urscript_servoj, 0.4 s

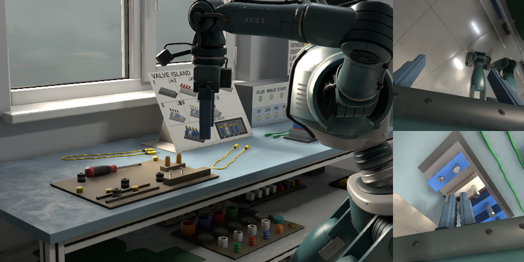R joints 89 133 -93 78 -89 86 -80, 7 -727 85, 0 -1 -100, 42 -91 1, 8. L joints -5 115 20 114 119 -92 30, 348 370 259, 0 0 -100, 0 -100 0, 110. Torso joints 303. Base. Camera 287 1441 475, 7 -98 -21, -100 -8 1
servoj([1.5564, 2.3278, -1.6219, 1.3654, -1.5499, 1.5065, -1.3923]) # right
rq_move(237) # right
servoj([-0.0827, 2.0153, 0.3532, 1.9912, 2.0789, -1.6094, 0.5301]) # left
rq_move(0) # left
set_torso([0.303])
set_base([0.000, 0.000, 0.0000])

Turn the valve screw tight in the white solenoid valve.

servoj([1.5548, 2.3280, -1.6223, 1.3643, -1.5464, 1.5044, -0.4606]) # right
rq_move(255) # right
